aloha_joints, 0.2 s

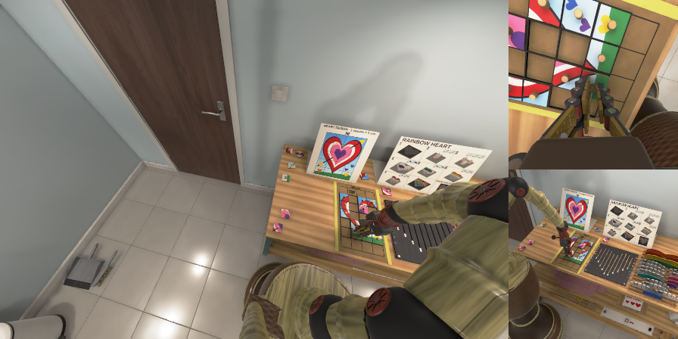R joints 26 9 43 104 0 23 38, 429 -195 40, 0 0 -100, -90 -44 0, 8. Torso joints 257. Base. Camera 43 215 905, 52 21 -83, 36 -93 0
[0.454, 0.164, 0.744, 1.823, -0.004, 0.410, 0.666, 0.06, 0.257, 0.000, 0.000, 0.000]

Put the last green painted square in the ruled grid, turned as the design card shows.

[0.455, 0.166, 0.746, 1.822, -0.002, 0.407, 0.664, 0.00, 0.257, 0.000, 0.000, 0.000]
